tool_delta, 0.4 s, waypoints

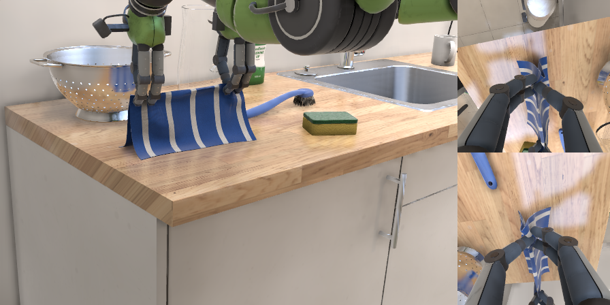R 14 231 1083, -3 100 3, 58 4 -81, 0, tips 0 -7 145, 12 4 147, -12 4 147. L -132 233 979, -3 100 3, -42 -4 91, 0, tips 0 8 145, 12 -3 147, -12 -4 147. Camera 332, 1 32 95, 100 -4 0

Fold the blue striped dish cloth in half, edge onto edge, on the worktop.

R500489466505500500500t500529482i500477487m500478487 L503510465496501500500t500470481i500523486m500524486
